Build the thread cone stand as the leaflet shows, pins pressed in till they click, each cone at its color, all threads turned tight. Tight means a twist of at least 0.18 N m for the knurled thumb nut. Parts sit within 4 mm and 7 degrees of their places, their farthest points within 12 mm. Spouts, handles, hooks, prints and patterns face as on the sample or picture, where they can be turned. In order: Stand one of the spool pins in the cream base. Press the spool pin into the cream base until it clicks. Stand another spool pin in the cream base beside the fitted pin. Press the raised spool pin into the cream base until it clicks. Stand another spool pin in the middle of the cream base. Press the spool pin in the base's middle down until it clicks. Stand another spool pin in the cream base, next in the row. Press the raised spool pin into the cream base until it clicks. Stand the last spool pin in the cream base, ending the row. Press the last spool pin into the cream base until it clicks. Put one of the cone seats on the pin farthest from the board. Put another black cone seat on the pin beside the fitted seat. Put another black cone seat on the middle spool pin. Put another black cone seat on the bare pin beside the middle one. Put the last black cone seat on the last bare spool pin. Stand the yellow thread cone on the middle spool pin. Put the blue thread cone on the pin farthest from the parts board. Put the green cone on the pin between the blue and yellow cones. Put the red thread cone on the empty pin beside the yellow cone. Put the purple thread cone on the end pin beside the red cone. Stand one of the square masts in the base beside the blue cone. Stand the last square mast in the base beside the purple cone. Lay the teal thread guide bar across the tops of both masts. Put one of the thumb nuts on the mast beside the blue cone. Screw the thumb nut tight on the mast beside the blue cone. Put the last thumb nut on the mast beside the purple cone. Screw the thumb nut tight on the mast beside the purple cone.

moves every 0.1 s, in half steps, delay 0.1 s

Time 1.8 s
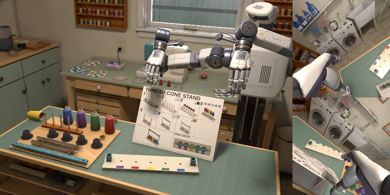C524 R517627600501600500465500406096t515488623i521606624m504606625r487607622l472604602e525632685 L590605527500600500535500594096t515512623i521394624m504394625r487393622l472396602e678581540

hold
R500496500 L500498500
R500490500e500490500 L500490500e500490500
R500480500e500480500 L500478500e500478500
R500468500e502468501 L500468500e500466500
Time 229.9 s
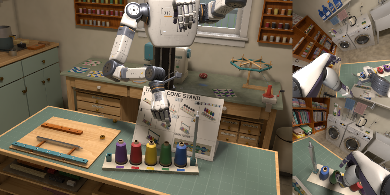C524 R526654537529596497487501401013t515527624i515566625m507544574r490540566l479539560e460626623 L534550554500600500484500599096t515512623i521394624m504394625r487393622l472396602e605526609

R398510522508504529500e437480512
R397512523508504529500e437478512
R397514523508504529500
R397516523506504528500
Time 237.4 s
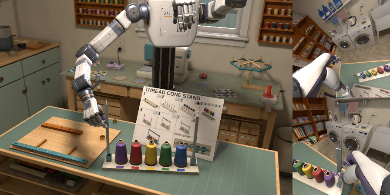C524 R460659535557582497496500400001t515535624i516557625m507545563r490543556l478542551e422610641 L534551554500600500484500599096t515512623i521394624m504394625r487393622l472396602e605526609

hold
hold
R500502500500502500500
R502504501500506500500
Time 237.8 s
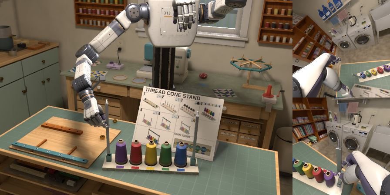C524 R460659535557582497495500400001t515535624i516557625m507545563r490543556l478542551e422610641 L534550554500600500484500599096t515512623i521394624m504394625r487393622l472396602e605526609

R503506502502508501500
R503506502502508501500
R502508501
R500510500
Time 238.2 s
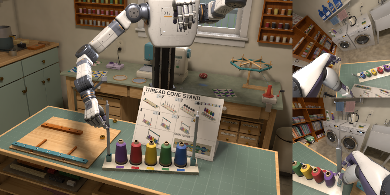C524 R461660535557582495490501400001t515535624i516557625m507545563r490543556l478542551e422611642 L534550554500600500484500599096t515512623i521394624m504394625r487393622l472396602e605526609

R498510499
R500510500
R500506500
hold
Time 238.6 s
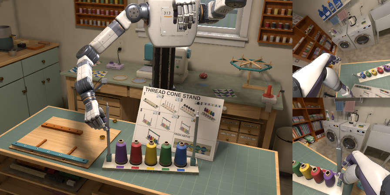C524 R461662535557582495490500400001t515535624i516557625m507545563r490543556l478542551e423612642 L534550554500600500484500599096t515512623i521394624m504394625r487393622l472396602e605526609

hold
hold
hold
R500512500t502515495i502487495
R500524500i502486495
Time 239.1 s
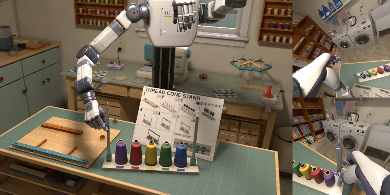C524 R461663535557582495490500400001t515535624i516557625m507545563r490543556l478542551e423612642 L534550554500600500484500599096t515512623i521394624m504394625r487393622l472396602e605526608

R502530501t502515495
R502534501t501515495
R501538503
R501536503
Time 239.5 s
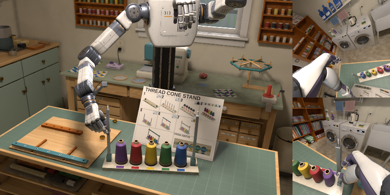C524 R461667535557582494490500400001t517535624i516557625m507545563r490543556l478542551e425613642 L535550554500600500484500599096t515512623i521394624m504394625r487393622l472396602e605526608

R501528503
hold
hold
hold
hold
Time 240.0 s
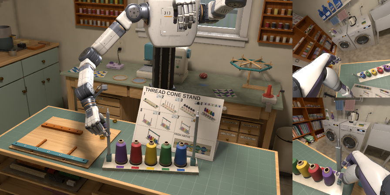C524 R461670535557582494490500400001t517535624i516557625m507545563r490543556l478542551e426615642 L535550554500600500484500599096t515512623i521394624m504394625r487393622l472396602e605526608

Rt500508498i501492498
R500508500t500501500i500499500
Rt500498500i500502500
R500504500t500496500i500504500
R494492501t499494500i499507500m500500502r500499502l500499501
R487480501t499494500i499507500m500498506r500496504l501498505
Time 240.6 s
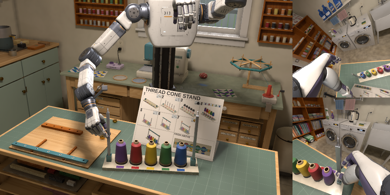C524 R461671535557582495490501400005t517533624i516559625m507545563r490543556l478542551e426615642 L534551554500600500484500599096t515512623i521394624m504394625r487393622l472396602e605526609

R477466502t499497500m500499504r500499505l500499504
R473456501m500498505r500499503l501498504
R476462501m500498504r500501504l501499504
R486474500l501499504
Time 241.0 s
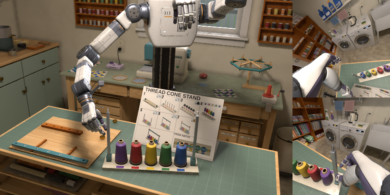C524 R457664535557582495490500401012t516528624i515566625m507543568r490541561l478540555e423612643 L535550554500600500484500599096t515512623i521394624m504394625r487393622l472396602e605526609

R493486500m499500502r500501503
Rm499501502r500500502
hold
Rr500499501
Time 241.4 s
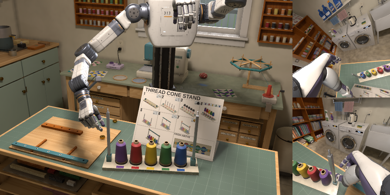C524 R455660535557582495490500400012t515528624i515567625m506542572r490541565l479539559e421610643 L535550554500600500484500599096t515512623i521394624m504394625r487393622l472396602e605526609

Rm500501501
Rt499495501i500505501m500501505
Rt499484503i501517502m499505523
Rt500471501i504529501m498527544
Rt500468498i506530498m499552544r500500501
Rt501476496i506520496m500551525
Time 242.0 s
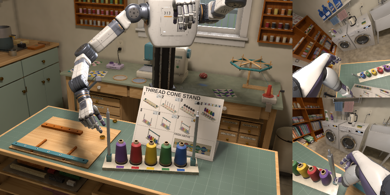C524 R455660535557582495490500400041t515511627i516586628m505549600r490540565l479539559e421610643 L534550554500600500484500599096t515512623i521394624m504394625r487393622l472396602e605526609

Rt500488497i505509497m502536506
Rm502517500
hold
hold
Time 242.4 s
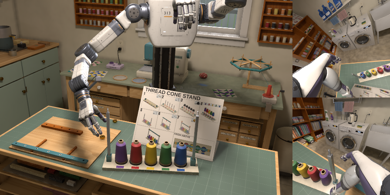C524 R455660535557582495490500400096t515488623i523601626m506604626r490540566l479539559e421610643 L534550554500600500484500599096t515512623i521394624m504394625r487393622l472396602e605526609

hold
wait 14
R490488493502502504500t500504502i500501500m500498500
R474476488502504508500t500517502i500491500m500488500
R448474478502506516500t500516501
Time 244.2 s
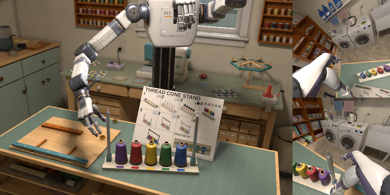C524 R453659535555583495489501401096t515490624i523601626m506605626r490540566l479539559e420609643 L535550554500600500484500599096t515512623i521394624m504394625r487393622l472396602e605526608

R423484472503508521500t500511500i500491499m500489500
R406496472505510522500i500492499m500489500
R399508480506510523500i500490500m500489500
R396518492505510525500t500501498i500488500m500488500
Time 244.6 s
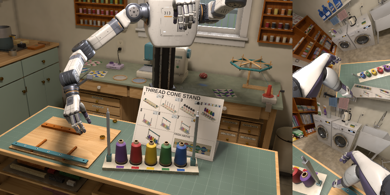C524 R435657529542591495483502401067t515505626i523587625m506588626r490540566l479539559e418604639 L535550554500600500484500599096t515512623i521394624m504394625r487393622l472396602e605526609

R396524502504510524500t500508499i500488500m500488499
R399530516504510524500t500511500i500495500m500493500
R403534528504508524500t500511500i500495500m500495500
R408542538506508523500t500501500i500498500m500499500e484486518
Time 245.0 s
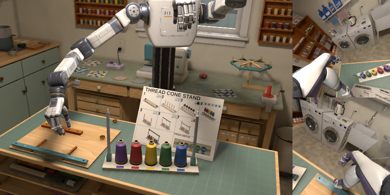C524 R413662531525597495476502403047t515513624i523575626m506576625r490540566l479539559e417601637 L535550554500600500484500599096t515512623i521394624m504394625r487393622l472396602e605526609

R417546544505510522500t500505499i500494499m500495499r500500499
R425554549503508521500t500504500i500499500m500498500r499500500
R432564554504508519500r499500500
R449574546504508519500i501500500m500499500
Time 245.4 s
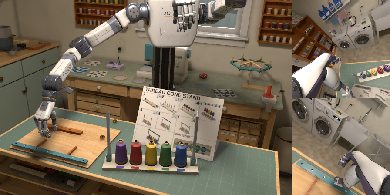C524 R394673541510600498470501405038t515519624i523571625m506572625r490540566l479539559e414599641 L534550554500600500484500599096t515512623i521394624m504394625r487393622l472396602e605526609

R463584535504506517500t501508499i500496499m500495499r500500498l500501499
R482580520502504508500t500502500i500501500m499500500r501500500l500500501
R494568506m500502500l500500501
R501550498501500503500r500500501
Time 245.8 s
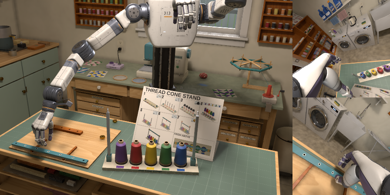C524 R387690548501600500466500406032t515523624i524571625m506571625r490540565l479539559e418605642 L534550554500600500484500599096t515512623i521394624m504394625r487393622l472396602e605526609

R501534498
R500518500t500499500
hold
hold
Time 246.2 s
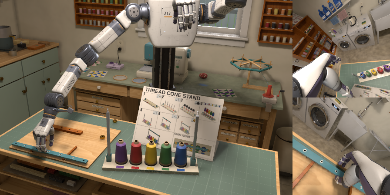C524 R387696548500600500466500406036t515522624i524572625m506573625r490540566l478539560e423609638 L535550554500600500484500599096t515512623i521394624m504394625r487393622l472396602e605526609

hold
hold
R501512498
R500524500t500505500i500495500m500496500
R500530500
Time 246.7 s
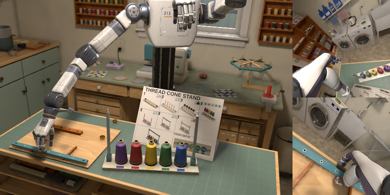C524 R387697548500600500466500406036t515521624i524572625m506573625r490540566l478539560e423610637 L534550554500600500484500599096t515512623i521394624m504394625r487393622l472396602e605526609

R498526499t500505500i500495500m500496500
R500518500t500504500i500495500m500496500
Rt500504500i500495500m500496500
Rt500504500i500495500m500496500
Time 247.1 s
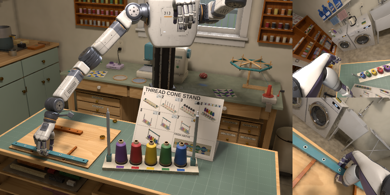C524 R388702548500600500466500406024t515527624i524566625m506567625r490540566l478539560e428612632 L535551554500600500484500599096t515512623i521394624m504394625r487393622l472396602e605526609

Rt500499500i500500499m500495500
Ri500501500m500498500
Rt500508498i499496499m500498499r500500499l501500499
Rt501516496i499492498m500497498r500500497l501500497
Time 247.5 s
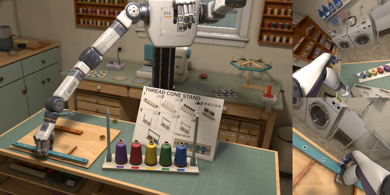C524 R387702548500600500466500406023t515526625i524565625m506564626r490540566l478539560e428612632 L534550554500600500484500599096t515512623i521394624m504394625r487393622l472396602e605526609

Rt502520494i499490497m500494497
R500496500t502518495m499493497r500500497l501500497
R500480500t502517495r500500497l501500497
R501462498
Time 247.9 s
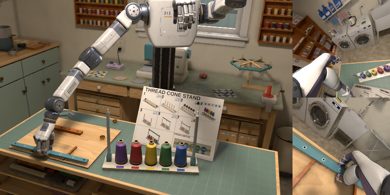C524 R387702548500600500466500406019t515530624i524564625m506564625r490540563l479539557e428612633 L534551554500600500484500599096t515512623i521394624m504394625r487393622l472396602e605526609

R506448499r500500497l500500498
R517440496501498498500
R540432490501496498500m500493497r500501497l500501498
R562430481500494500500
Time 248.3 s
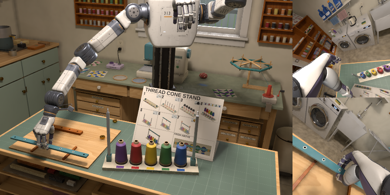C524 R389692547500600500466500406019t515530624i524564625m506564625r490540559l479539554e420607640 L534550554500600500484500599096t515512623i521394624m504394625r487393622l472396602e605526609

R575432472500494500500
R581434467499494497500r500501499l500501499
R582438462499494497500
R582440458500494500500e505492477
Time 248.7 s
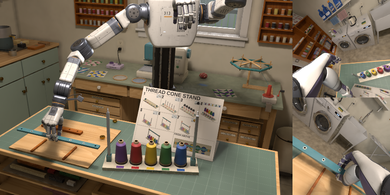C524 R404677542500600500471500404019t515530624i524563625m506564625r490541557l479540552e415603643 L534550554500600500484500599096t515512623i521394624m504394625r487393622l472396602e605526609

R583442456500494500500r499501499l500501499
R583442456500494500500
R586446456501494498500
R585444457501494498500
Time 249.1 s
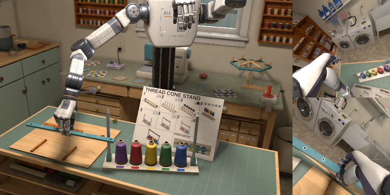C524 R422665532500600500475500403019t515530624i524563625m506564625r490542556l478542551e418602637 L534550554500600500484500599096t515512623i521394624m504394625r487393622l472396602e605526609

R585446457500494500500
R585448460500494500500
R589448462500494500500
R589448465500494500500
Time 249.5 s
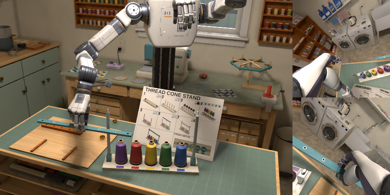C524 R440653523500600500479500402019t515530624i524563625m506564625r490542556l478542551e425604628 L534550554500600500484500599096t515512623i521394624m504394625r487393622l472396602e605526609

R591448471500494500500
R595450476500494500500
R595452486500494500500
R599452495500494500500
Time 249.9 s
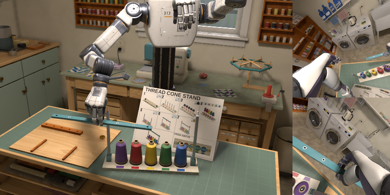C524 R460642516500600500483500401019t515530624i524563625m506564625r490542556l478542551e434604617 L534550554500600500484500599096t515512623i521394624m504394625r487393622l472396602e605526609

R599456505500494500500
R600458515501494498500e535498472
R599464528501494498500e530500479
R595470538500494500500
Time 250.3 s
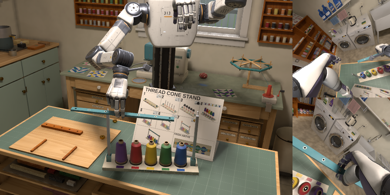C524 R481633517500600501488501401019t515530624i524563625m506564625r490542556l478542551e443604610 L535551554500600500484500599096t515512623i521394624m504394625r487393622l472396602e605526609

R591478547500494500500
R585486553500494500500
R568500549500494500500
R552510541
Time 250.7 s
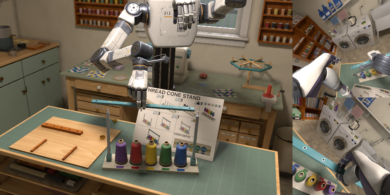C524 R501627526500600500492500400019t515530624i524563625m506564625r490542556l478542551e449607608 L535550554500600500484500599096t515512623i521394624m504394625r487393622l472396602e605526609

R532518528501496498500
R515522514
R504516505
R502504501
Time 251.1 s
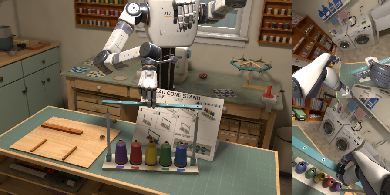C524 R509631533500600500495500400019t515530624i524563625m506564625r490542556l478542551e451610610 L535550554500600500484500599096t515512623i521394624m504394625r487393622l472396602e605526609

hold
hold
hold
R500502500
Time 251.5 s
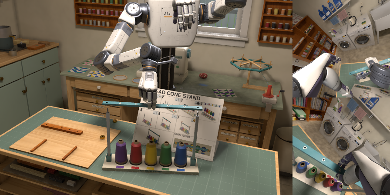C524 R509632533500600500495500400019t515530624i524563625m506564625r490542556l478542551e452611610 L534550554500600500484500599096t515512623i521394624m504394625r487393622l472396602e605526609

R500506500
R501510498501500498500
R501510498
R502508501499500497500
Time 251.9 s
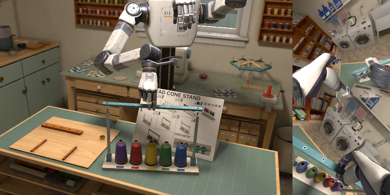C524 R509633533501600501495501400019t515530624i524563625m506564625r490542556l478542551e452611610 L534550554500600500484500599096t515512623i521394624m504394625r487393622l472396602e605526609

R502508501i498489497r500501499
R500506500
R500506500
R500506500
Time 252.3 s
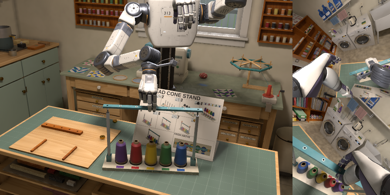C524 R510635533502600500495500400019t515530624i524563625m506564625r490543556l478542551e452612611 L534550554500600500484500599096t515512623i521394624m504394625r487393622l472396602e605526609

R500508500
R500512500
R500514500
R500514500
